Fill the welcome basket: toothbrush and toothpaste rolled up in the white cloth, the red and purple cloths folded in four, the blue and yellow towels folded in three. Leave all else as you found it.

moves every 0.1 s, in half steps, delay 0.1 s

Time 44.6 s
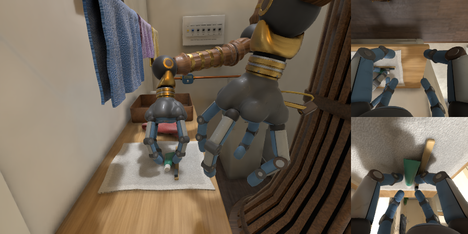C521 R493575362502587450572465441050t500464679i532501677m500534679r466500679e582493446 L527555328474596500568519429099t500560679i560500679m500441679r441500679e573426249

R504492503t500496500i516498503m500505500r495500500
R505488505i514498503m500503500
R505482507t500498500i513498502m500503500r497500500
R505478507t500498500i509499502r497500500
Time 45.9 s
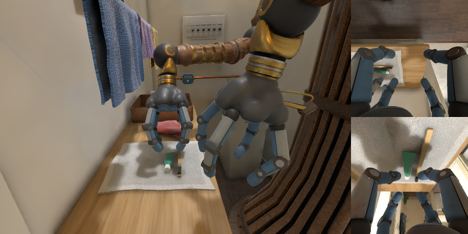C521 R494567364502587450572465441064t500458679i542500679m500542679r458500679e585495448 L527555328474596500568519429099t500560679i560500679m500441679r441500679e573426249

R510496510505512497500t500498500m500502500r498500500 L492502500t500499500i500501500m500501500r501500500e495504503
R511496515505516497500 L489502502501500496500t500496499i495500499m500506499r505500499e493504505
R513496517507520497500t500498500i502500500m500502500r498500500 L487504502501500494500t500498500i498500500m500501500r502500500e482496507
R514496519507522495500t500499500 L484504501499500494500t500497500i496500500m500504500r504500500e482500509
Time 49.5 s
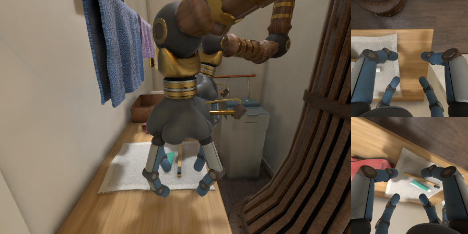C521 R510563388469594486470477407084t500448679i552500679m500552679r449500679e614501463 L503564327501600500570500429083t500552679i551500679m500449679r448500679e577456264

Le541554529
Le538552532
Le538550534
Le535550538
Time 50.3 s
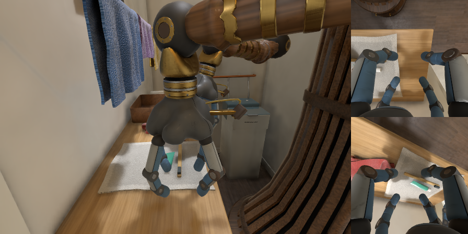C521 R510563388469594486470477407084t500448679i552500679m500552679r449500679e614501463 L503564327500600500570500429083t500552679i551500679m500449679r448500679e595477280

Le526542552
Le523538556
Le521536557
Le517534557
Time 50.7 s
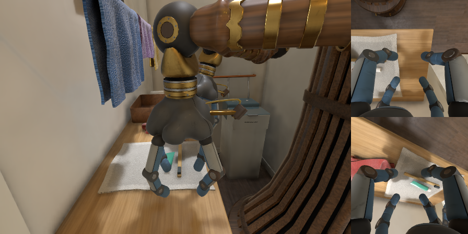C521 R510563388469594486470477407084t500448679i552500679m500552679r449500679e614501463 L503564327500600500570500429083t500552679i551500679m500449679r448500679e601486292

Le515532558
Le514530562
Le512528564
Le508526563
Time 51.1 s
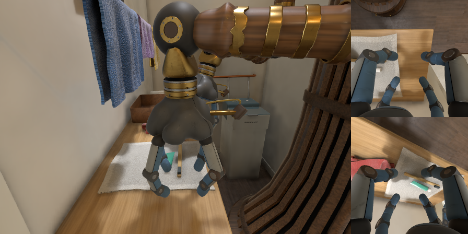C521 R510563388469594486470477407084t500448679i552500679m500552679r449500679e614501463 L503564327500600500570500429083t500552679i551500679m500449679r448500679e605493305

Le506522562
Le503520564
Le503518566
Le499516565
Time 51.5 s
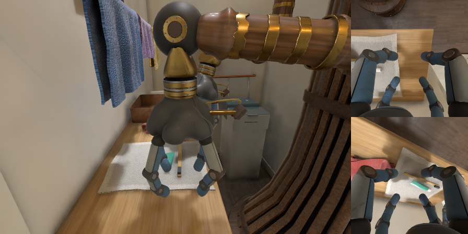C521 R510563388469594486470477407084t500448679i552500679m500552679r449500679e614501463 L503564327500600500570500429083t500552679i551500679m500449679r448500679e607498320

Le498512561
hold
hold
hold
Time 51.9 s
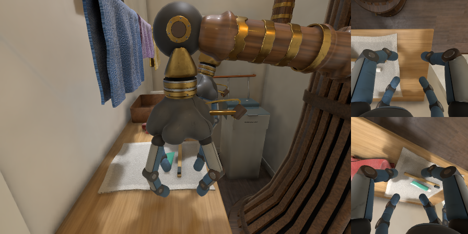C521 R510563388469594486470477407084t500448679i552500679m500552679r449500679e614501463 L503564327500600500570500429083t500552679i551500679m500449679r448500679e607499327

hold
hold
L501498504
R502498502 Le497500505
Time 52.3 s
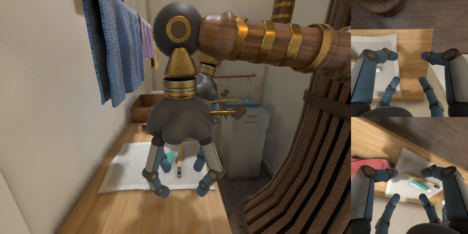C521 R510563388469594486470477407084t500448679i552500679m500552679r449500679e614501463 L503564327500600500570500429083t500552679i551500679m500449679r448500679e607499327

L500496502
L500494502
L498494502500500502500
L496494501e495500505
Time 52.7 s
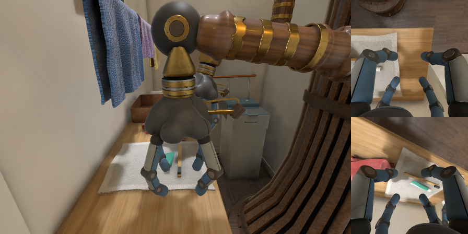C521 R510563388469594486470477407084t500448679i552500679m500552679r449500679e614501463 L502563327500600500570500429083t500552679i551500679m500449679r448500679e606499328

L496494501e494502507
L495494503500500502500e493500503
L493492503e494500501
L494490501500500502500e494500501
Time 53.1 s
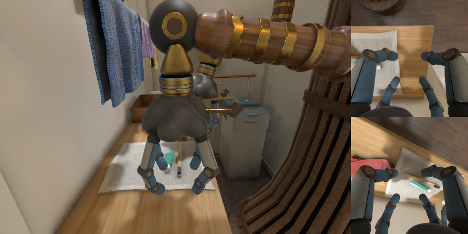C521 R510563388469594486470477407084t500448679i552500679m500552679r449500679e614501463 L500562327499600500570501429083t500552679i551500679m500449679r448500679e605499330

L493492503e494500501
L493492503500500502500e494498501
L493492505499502504500e493498503
L491490504e493500503
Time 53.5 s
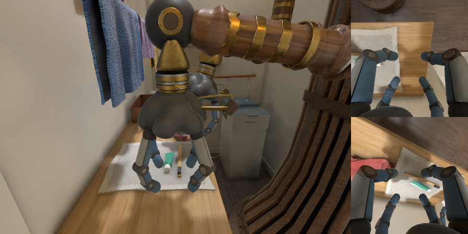C521 R510563388469594486470477407084t500448679i552500679m500552679r449500679e614501463 L498561327498600500570501428083t500552679i551500679m500449679r448500679e604499331

L491490504502500502500e489500502
L493490505e491500502
L493492505500500502500e491500504
L493492505e493500505
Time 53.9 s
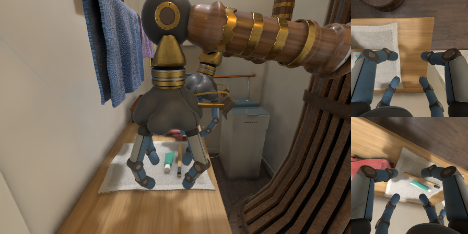C521 R510563388469594486470477407084t500448679i552500679m500552679r449500679e614501463 L495559328496600500570503428083t500552679i551500679m500449679r448500679e602499332

L493492505500500502500e493498505
L493492505e493498507
L495494505500500502500e493500507
L496494507502500502500e494500507
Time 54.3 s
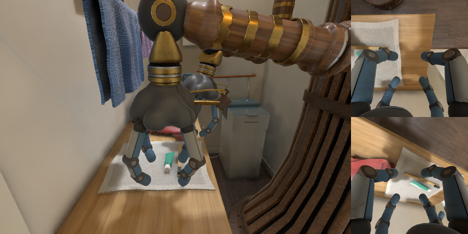C521 R510563388469594486470477407084t500448679i552500679m500552679r449500679e614501463 L493558329495600500569504428083t500552679i551500679m500449679r448500679e601499334

L497494505e494500507
L499494506e494500507
L498496508e496500507
L501498506500500502500e496500507
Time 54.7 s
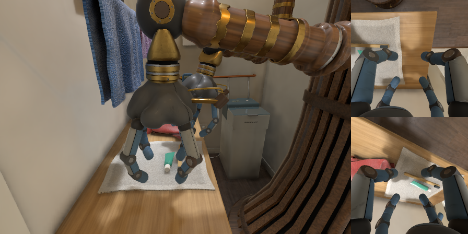C521 R510563388469594486470477407084t500448679i552500679m500552679r449500679e614501463 L493557330494600501569505428083t500552679i551500679m500449679r448500679e600499337

L501498506e498500508
L501498504e496500507
L503500505500500500500e496500507
L505500505e496500507
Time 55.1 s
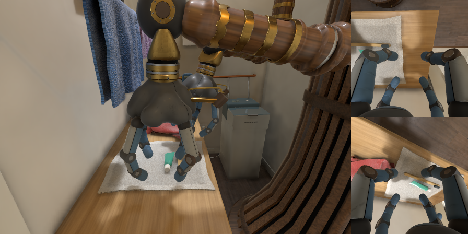C521 R510563388469594486470477407084t500448679i552500679m500552679r449500679e614501463 L492557330494600501569505428083t500552679i551500679m500449679r448500679e600500339

L507500506e498500508
L507502504500500498500e499500506
L508504502e499500506
L510504502e501500506
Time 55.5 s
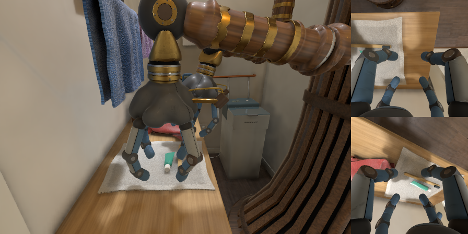C521 R510563388469594486470477407084t500448679i552500679m500552679r449500679e614501463 L493558331495600502570505428083t500552679i551500679m500449679r448500679e600500341

L510504502e503502507
L510504500e501502504
L510504500500498498500e499500504
L511504498
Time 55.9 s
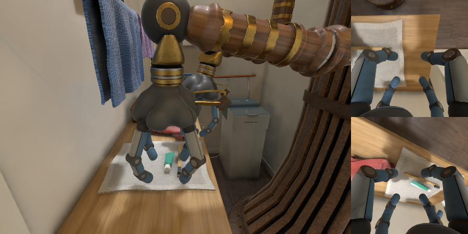C521 R510563388469594486470477407084t500448679i552500679m500552679r449500679e614501463 L495559331495600502570505428083t500552679i551500679m500449679r448500679e602500342

L512504500498500498500
L513504498
L513504498
L513504498500500498500
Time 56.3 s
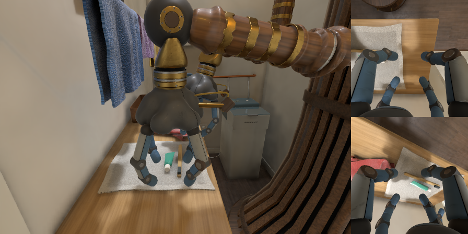C521 R510563388469594486470477407084t500448679i552500679m500552679r449500679e614501463 L497561330497600502570503429083t500552679i551500679m500449679r448500679e603500343

L511504498
L511504496498500498500
L511504496
L511504496
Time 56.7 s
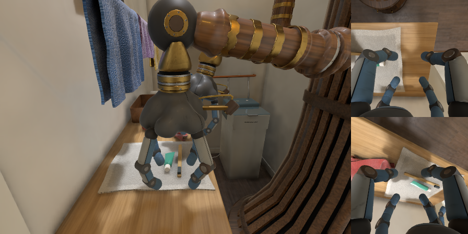C521 R510563388469594486470477407084t500448679i552500679m500552679r449500679e614501463 L500562329498600501570502429083t500552679i551500679m500449679r448500679e604500343

L511502496498500498500
L509502498
L507502497
L509502498
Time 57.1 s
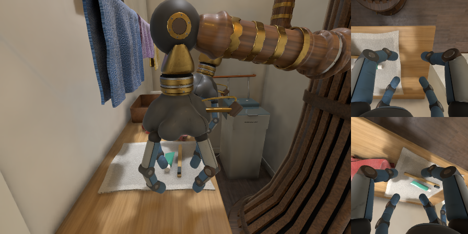C521 R510563388469594486470477407084t500448679i552500679m500552679r449500679e614501463 L501563328500600501570501429083t500552679i551500679m500449679r448500679e605500343

L509502498498500500500
hold
L506500499
hold
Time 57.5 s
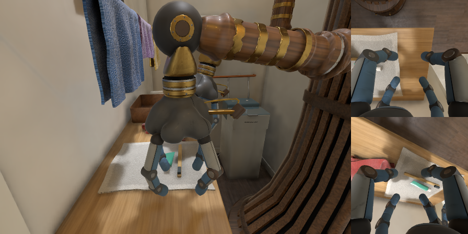C521 R510563388469594486470477407084t500448679i552500679m500552679r449500679e614501463 L502564327500600500570500429083t500552679i551500679m500449679r448500679e606500344

L504500499
hold
hold
hold
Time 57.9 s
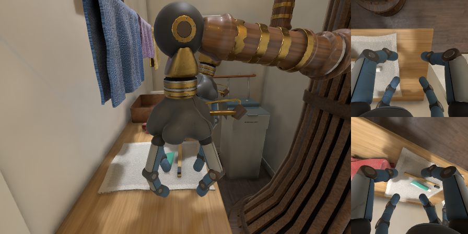C521 R510563388469594486470477407084t500448679i552500679m500552679r449500679e614501463 L503564327500600500570500429083t500552679i551500679m500449679r448500679e606500344

R510500502500504502500t500499500r499500500 L513498509499500504500t500501500i501500500m500499500
R518502502500510502500i501500500m500501500 L524500515500500508500i502500500m500498500r499500500
R526502501499512504500t500499500r499500500 L531500520500500512500t500501500
R530504502499514506500t500499500i502500500m500502500r498500500 L536502524499500514500t500502500i502500500m500498500r498500500
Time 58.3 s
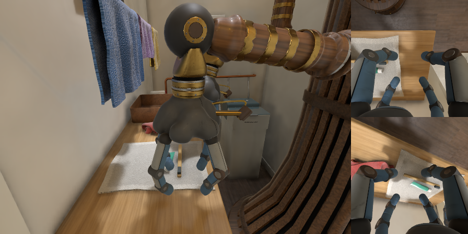C521 R513563388467593488465476409086t500447679i553500679m500552679r448500679e616501464 L507564329494600500570504429086t500552679i553500679m500447679r448500679e613501347

R532510502499518506500t500499500 L540504526501500516500t500501500
R530510502499520506500t500498500r498500500 L539506528500500518500t500501500r498500500
R531512500499518506500t500499500m500501500 L537508528500500520500t500501500i501500500m500499500
R529512500498516508500 L536508526498500518500
